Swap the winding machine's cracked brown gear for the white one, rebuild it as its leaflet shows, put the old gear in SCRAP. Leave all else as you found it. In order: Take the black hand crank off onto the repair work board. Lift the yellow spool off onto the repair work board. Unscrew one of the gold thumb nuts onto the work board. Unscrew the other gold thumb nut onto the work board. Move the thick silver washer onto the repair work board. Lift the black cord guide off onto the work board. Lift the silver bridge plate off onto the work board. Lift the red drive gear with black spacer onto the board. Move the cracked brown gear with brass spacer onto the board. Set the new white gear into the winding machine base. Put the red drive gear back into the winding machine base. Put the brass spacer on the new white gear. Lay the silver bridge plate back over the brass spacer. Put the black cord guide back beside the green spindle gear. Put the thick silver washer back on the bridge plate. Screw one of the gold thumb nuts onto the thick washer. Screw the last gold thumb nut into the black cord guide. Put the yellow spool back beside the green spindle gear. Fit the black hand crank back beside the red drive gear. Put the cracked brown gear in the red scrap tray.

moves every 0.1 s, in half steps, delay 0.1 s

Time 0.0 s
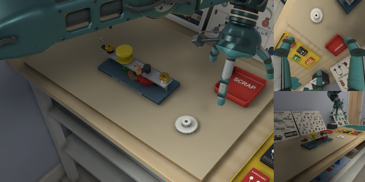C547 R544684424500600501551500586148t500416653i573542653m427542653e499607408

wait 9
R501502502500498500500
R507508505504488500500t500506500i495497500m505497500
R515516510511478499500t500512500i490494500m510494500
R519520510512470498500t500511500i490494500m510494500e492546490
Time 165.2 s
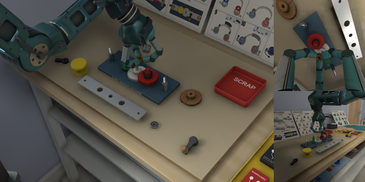C547 R484708469501600500402501522013t500484636i512507636m488507636e427646421

R496514505
hold
hold
hold
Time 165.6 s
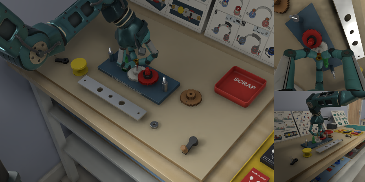C547 R482711471500600500402500522013t500484636i512507636m488507636e426646422

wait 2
Ri497497498m503497498
hold
Ri497497498m503497498
Ri497497498m503497498
Ri497497497m503497497
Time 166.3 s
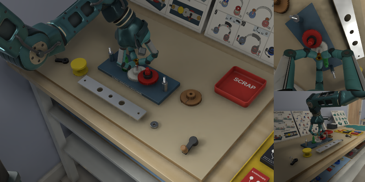C547 R482711471500600500402500522013t500484636i512507636m487507636e426646421

R498500499i497497497m503497497
R500502497i497497497m503497497
R500506497i497497498m503497498
R500510500i497497498m503497498
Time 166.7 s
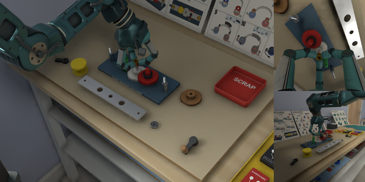C547 R482711470500600500402500521013t500484636i512507636m487507636e426646421

R500510500i497497498m503497498
R502510501i497497498m503497498
R500506500i497497498m503497498
Ri497497498m503497498
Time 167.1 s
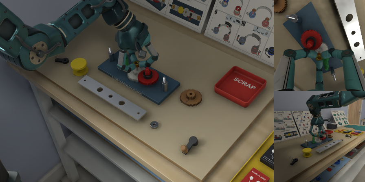C547 R482713471500600500402500522013t500484636i512507636m487507636e426646421

Ri497497498m503497498
Ri497497498m503497498
Ri497497498m503497498
Ri497497498m503497498
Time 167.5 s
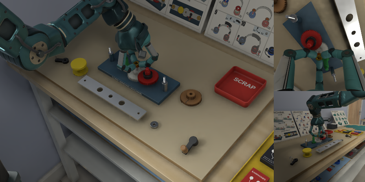C547 R482713471500600500402500522013t500484636i512507636m487507636e426646421

Ri497497498m503497498
Rt500503498i497497498m503497498
R500502500i497497498m503497498
R500510500i497497498m503496498
R500520500i497496498m503496498
R500522500i497496498m503496498
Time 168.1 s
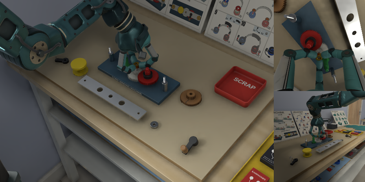C547 R482715471500600500402500521013t500484636i513507636m487507636e427646422

R500516500i497496498m503496498
R500508500i497496497m503496497
Ri497496497m503496497
Ri497496498m503496498
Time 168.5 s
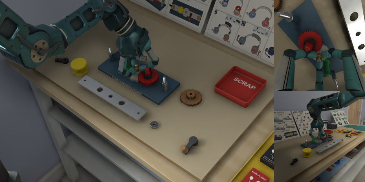C547 R482718471500600500402500521013t500484636i512507636m487507636e427646422

Ri498496498m503496498
Rt500502499i498497498m502497498
Rt500501499i499499499m501499499
Rt500499500i501500500m499500500
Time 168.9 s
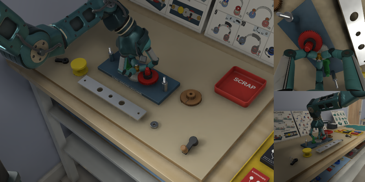C547 R482718471500600500402500521013t500484636i513507636m487507636e427646422

Rt500499500m499501500
Rt500498500i502501500m498501500
Rt500497500i502501500m498501500
Rt500496500i504502500m496502500
hold
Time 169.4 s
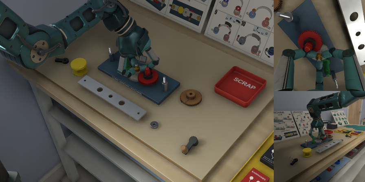C547 R482718471500600500402500522018t500482636i514508636m485508636e427646422

Rm498501500
hold
R500496500
R500478500
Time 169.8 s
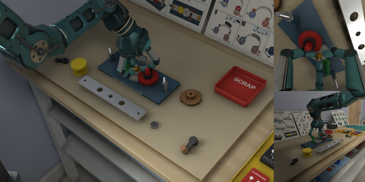C547 R482718471500600500402500522024t500479636i517510636m483510636e427646422

R498454499m499500500
R494436495i501500500
R489432488t500498500i502501500m497501500
R478456476t500493500i507504500m493504500
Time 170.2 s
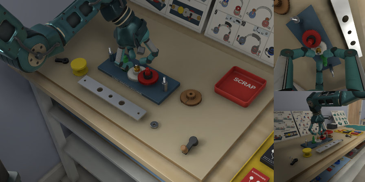C547 R481707470501600500402501522025t500479636i518510636m482510637e426647420

R468490464t500488503i512507503m489507503
R454524450t500487507i515508510m486508510
R445542442500498500500t500489510i511506510m489506510
R445548442
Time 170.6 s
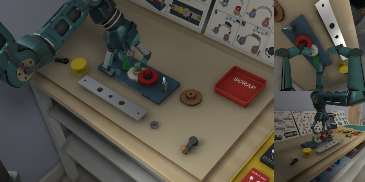C547 R474707461500600500402500521055t500465642i531518643m469518643e420650413

R452542448
R466530463t500499501
R478520476
R491510489
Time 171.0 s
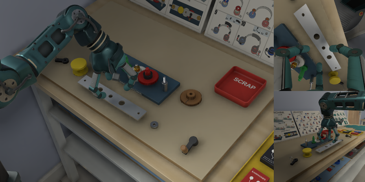C547 R465714452501600500402501521063t500461647i535520647m465520647e411653401

Rt500500499
Rt500499500
hold
hold
R500518500
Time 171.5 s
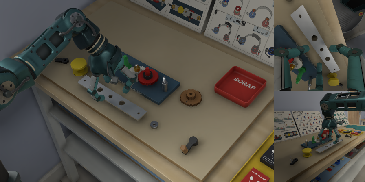C547 R464715451501600500402500521064t500460647i535520647m465520647e410653400

R502534501
R502534501
R500526503
R500514500
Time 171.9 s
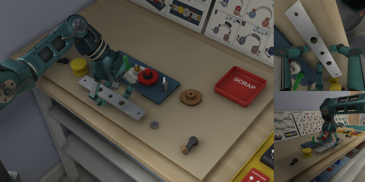C547 R464721451500600500402500521064t500460647i535520647m465520647e411653400

hold
hold
R500500500t500502497i498499496m502499496
Rt500507492i493496489m507496489
